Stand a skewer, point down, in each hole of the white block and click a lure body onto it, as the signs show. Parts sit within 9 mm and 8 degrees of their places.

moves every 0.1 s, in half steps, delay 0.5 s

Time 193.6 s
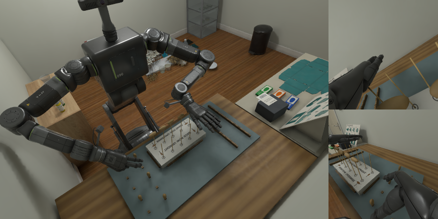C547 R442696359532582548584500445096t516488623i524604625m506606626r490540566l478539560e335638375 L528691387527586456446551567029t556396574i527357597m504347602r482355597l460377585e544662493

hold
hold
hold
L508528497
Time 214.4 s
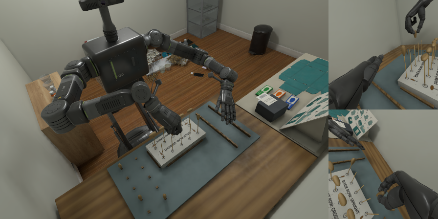C547 R497662373500600499591500458008t515534624i524555625m506558625r490542556l478542551e401621363 L549692412458584465489534593029t556396574i527357597m504347602r482355597l460377585e540673522

R509510509t501510497
R502504504i499495498
Rm499495498
hold
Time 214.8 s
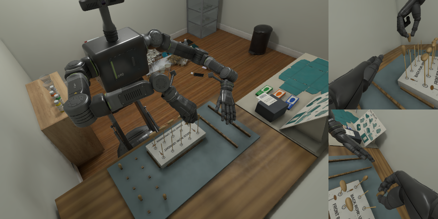C547 R513664386499600499593500464007t515534624i524555625m506558625r490543556l478542550e416622368 L549692412458584464489534593029t556396574i527357597m504347602r482355597l460377585e540673522

hold
hold
hold
Rt501511497
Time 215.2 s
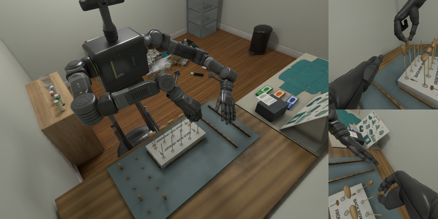C547 R515667388500600499594500465007t515534624i524555625m507558625r490543556l478542550e418623369 L549692412458584465489534593029t556396574i527357597m504347602r482355597l460377585e540673522

R496498500m500494498
hold
R496498500
hold
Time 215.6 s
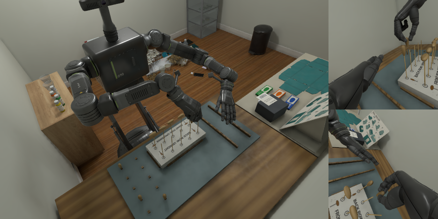C547 R515667388500600499594500465007t515534624i524554625m506558625r490543556l478542550e418623369 L549692412458584464489534593029t556396574i527357597m504347602r482355597l460377585e540673522

hold
R492502507496500498500
R491508513492500497500
R491510515492500495500
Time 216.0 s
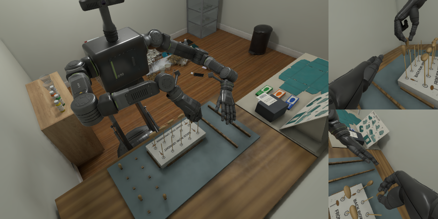C547 R515667388500600499594500465007t515535624i524554625m506558625r490543556l478542550e417623369 L549692412458584464489534593029t556396574i527357597m504347602r482355597l460377585e540673522

R493508513494500496500
R495506508496500498500
R496506504
R496506500
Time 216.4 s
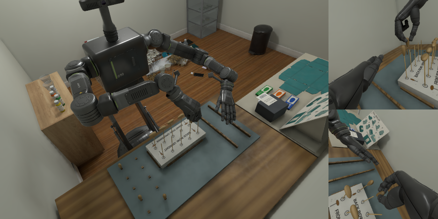C547 R514667389501600496594498466007t515535624i524554625m506558625r490543556l478542550e417623368 L549692412458584464489534593029t556396574i527357597m504347602r482355597l460377585e540673522

R496508500
R496506500
R496506500
R494502498
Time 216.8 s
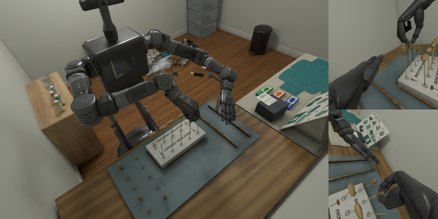C547 R514669391503600493594495466007t515535624i524554625m506558625r490543556l478542550e417623368 L549692412458584464489534593029t556396574i527357597m504347602r482355597l460377585e540673522

R492500495
R491498491
R493500488
hold
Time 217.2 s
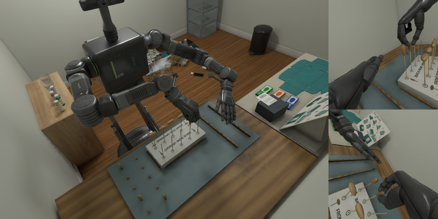C547 R514671391503600493594495466007t515535624i524554625m506558625r490543556l478542550e417624368 L549692412458584464489534593029t556396574i527357597m504347602r482355597l460377585e540673522

R496498496
hold
hold
hold
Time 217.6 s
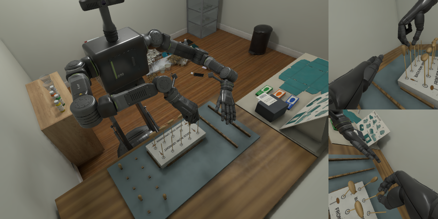C547 R513672389503600493594495466007t515535624i524554625m506558625r490543556l478542550e416625368 L549692412458584464489534593029t556396574i527357597m504347602r482355597l460377585e540673522

Rt500505498i499498499m500497498
Rt499500500i500499500m500499500
Rt500499500i500501500m500501500
Rt500499500i500502500m500502500
R498496500t500498500i500503500m500503500
Rt500498500i500503500m500503500
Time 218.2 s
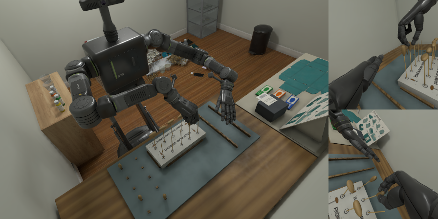C547 R513672389503600493594495466007t515535624i524555625m506558625r490543556l478542550e415625367 L549692412458584464489534593029t556396574i527357597m504347602r482355597l460377585e540673522

R496494500t500492500i500511500m500508500r500499504l500498503
R496490502t500487500i500516500m500513500l500499503
R496478500t500490500r500498507l501498506
R496470496t500494500l501499503
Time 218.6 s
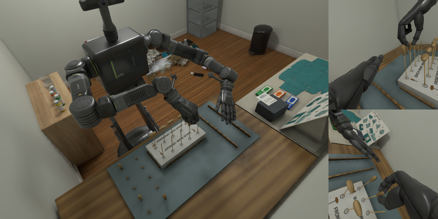C547 R513672389503600493594495466012t515532624i524557625m506560625r490543556l478542550e415625367 L549692412458584464489534593029t556396574i527357597m504347602r482355597l460377585e540673522

R486474473500504500500r500501503
R472490448502510500500r500500502l500500502
R460512421504516500500i500501500r500500502
R455530407504516500500
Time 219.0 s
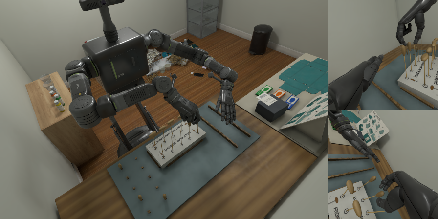C547 R513670389503600493594495466036t515521624i524572625m506572626r490541560l478540554e415624368 L549692412458584464489534593029t556396574i527357597m504347602r482355597l460377585e540673522

R452540399502518500500r500499501l500500502
R453542401502518500500r500499501
R451542403502518500500
R451540401502518502500
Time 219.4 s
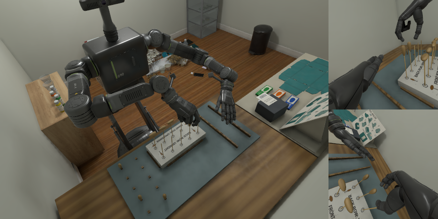C547 R508668380502600494592496460040t515519624i524574625m506574626r490541564l478540557e409623365 L549692412458584464489534593029t556396574i527357597m504347602r482355597l460377585e540673522

R450540399502518502500
R453540401502518500500
R453542401502518500500
R452540399502518500500
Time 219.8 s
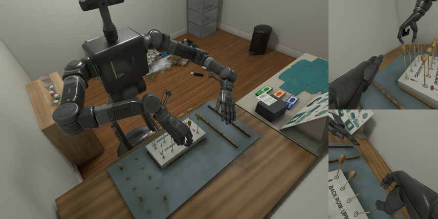C547 R499676360502600496586497449040t515519624i524575625m506574626r490540566l478540559e398628362 L549692412458584464489534593029t556396574i527357597m504347602r482355597l460377585e540673522

R453542401504518500500
R455542409502516500500
R467544434502512500500
R481542465500506500500
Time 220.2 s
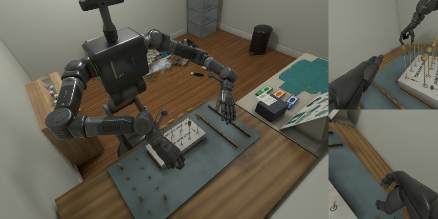C547 R490685339500600498579498438040t515519624i524575625m506574626r490540566l478540559e391633360 L549692412458584464489534593029t556396574i527357597m504347602r482355597l460377585e540673522

R493532488500504500500
R496516496
R498506500
hold
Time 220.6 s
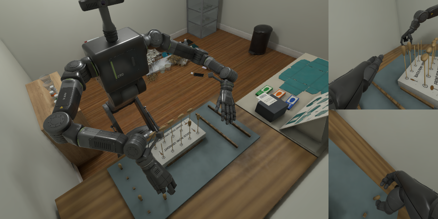C547 R481694321500600500572500430040t515519624i524575625m506574626r490540566l478540559e388637360 L549692411458584464489534593029t556396574i527357597m504347602r482355597l460377585e540673522

R498498500
hold
hold
hold
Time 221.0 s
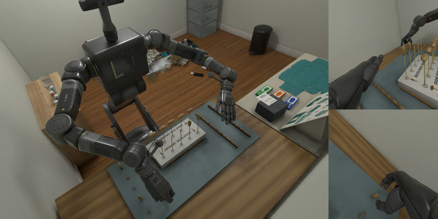C547 R480699320500600500570500429040t515519624i524575625m506574626r490540566l478540559e388639361 L549692412458584464489534593029t556396574i527357597m504347602r482355597l460377585e540673522

hold
hold
R500498502
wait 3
R496516500t500503500i500498500m500497500
R496532498t500505500i500492500m500495500
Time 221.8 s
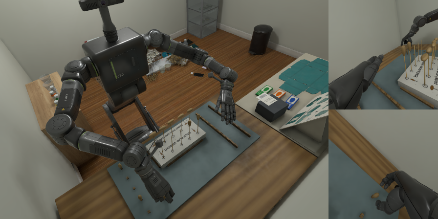C547 R480699320500600500570500429040t515519624i524575625m506574626r490540566l478540559e388639361 L549692412458584464489534593029t556396574i527357597m504347602r482355597l460377585e540673522

R498540498i500496500m500495500
R498530498t500504500i500496500m500495500
R498518502t500503500i500496500m500496500
Rt500503500
Rt500501500i499500500
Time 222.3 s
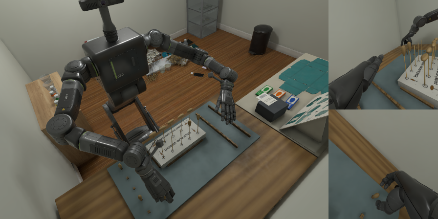C547 R480701320500600500570500429038t515521624i524573625m506573626r490540566l478540559e389641361 L549692412458584464489534593029t556396574i527357597m504347602r482355597l460377585e540673522

Rt501505499i499499500m500496499r500500499l501500499
R498498500t501500500i500501500m500499500r499500500l501499500
Rt500504499i500497499m500498499r500500499
Rt500502500i501496500m501496500r500500501l500500501
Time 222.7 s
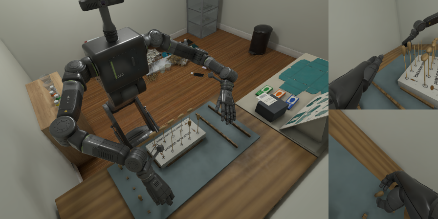C547 R480707319500600500570500429027t515525624i524567625m506567626r490540566l478540559e389643361 L549692411458584464489534593029t556396574i527357597m504347602r482355597l460377585e540673522

hold
Rt500502501i500497501m500496501
Rt500502501i500496500m500495500
Rt500503500i500495500m500495500
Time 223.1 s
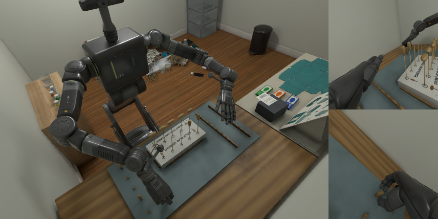C547 R480707319500600500570500429022t516528624i523566625m506564625r490540565l479539559e389643361 L549692412458584464489534593029t556396574i527357597m504347602r482355597l460377585e540673522

Rt499505500i500495500m500494500
Rt499505500i500495500m500495500
Rt499500500i500495500m500500499
Rt500504498i499498499m500497498
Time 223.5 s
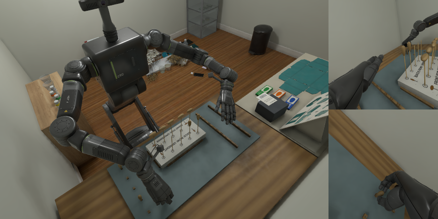C547 R480707319500600500570500429014t516531624i524561625m506559626r490540566l479539560e389643361 L549692412458584464489534593029t556396574i527357597m504347602r482355597l460377585e540673522

Rt501510497i499497499m499495498r500500498l500500498
Rt502512496i499498498m499494498r500500497
R498492500t501511497i499497498r500500497l501500497
R498484502i499496498r500500497
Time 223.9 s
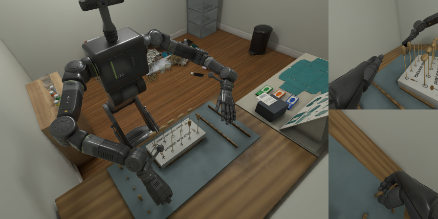C547 R480707319500600500570500429009t515532625i524556626m507555626r490540566l479539560e389643361 L549692412458584464489534593029t556396574i527357597m504347602r482355597l460377585e540673522

R500468506r500500497l501501497
R503452514500498500500r500500497
R511440533500492500500
R521442561500486500500t500509498r500500497l500500498
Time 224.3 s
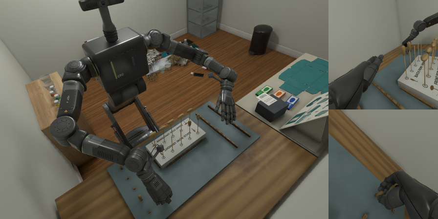C547 R480707319500600500570500429007t515534624i524557625m506555626r490540564l479539558e389643361 L549692412458584464489534593029t556396574i527357597m504347602r482355597l460377585e540673522

R528444582500482500500e502468498
R531444590500482500500
R531444592500482500500r500501498l500501498
R533446590500482500500
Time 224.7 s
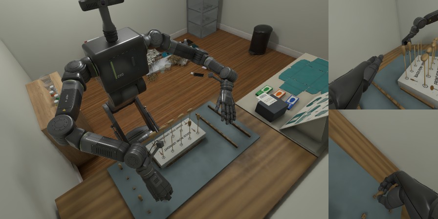C547 R482699322500600500572500430007t515534624i524557625m506555626r490540561l479540555e388639361 L549692412458584464489534593029t556396574i527357597m504347602r482355597l460377585e540673522

R533446590500480500500t500511496i499494498m500494497
R531444590500480500500t500509497i499495498r499501499l500501499
R531444590500480500500i499496499
R531444590500482500500m500495498r500502499
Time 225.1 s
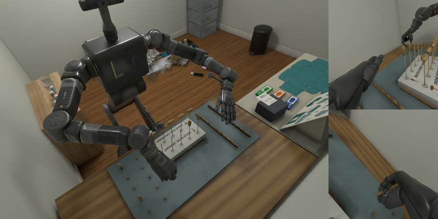C547 R488688339500600499580500440007t515534625i524557625m506555626r490540558l479540553e389633360 L549692412458584464489534593029t556396574i527357597m504347602r482355597l460377585e540672522

R531444590500482500500
R531446588500482500500
R526458576500484500500
R516478553500488500500
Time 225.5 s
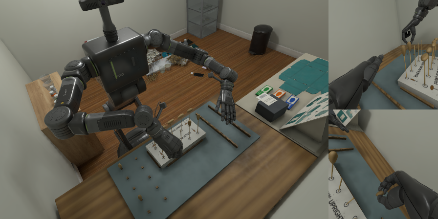C547 R495677357500600499587499451007t515533624i524556625m506555626r490541556l478542551e394628361 L549692412458584465489534593029t556396574i527357597m504347602r482355597l460377585e540673522

R506496530
R501500514502496500500
R500500506
R498498502
